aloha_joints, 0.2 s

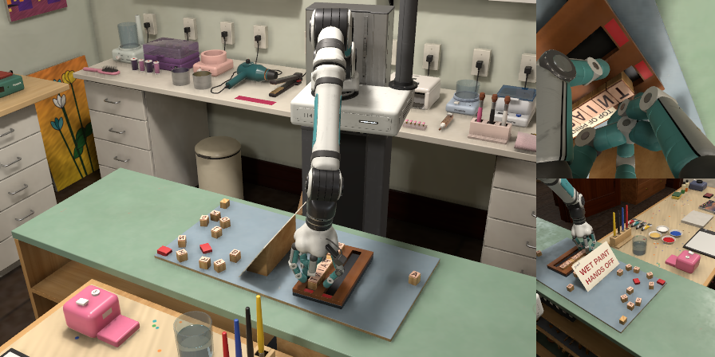R joints -14 56 79 -9 47 116, 672 124 49, 0 -12 -99, -9 -99 12, 33, tips 0 -39 147, -14 4 119, 10 13 147, -10 14 147, 20 7 92. Torso joints 723. Base. Camera 1795 496 927, -82 -34 -46, -37 93 -4
[-0.247, 0.970, 1.381, -0.161, 0.823, 2.016, 0.21, 0.000, -0.039, 0.147, -0.014, 0.004, 0.119, 0.010, 0.013, 0.147, -0.010, 0.014, 0.147, 0.020, 0.007, 0.092, 0.723, 0.000, 0.000, 0.000]

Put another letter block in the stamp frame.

[-0.248, 0.967, 1.381, -0.161, 0.826, 2.017, 0.21, 0.000, -0.040, 0.148, -0.017, 0.005, 0.115, 0.011, 0.014, 0.147, -0.009, 0.013, 0.147, 0.020, 0.007, 0.093, 0.723, 0.000, 0.000, 0.000]
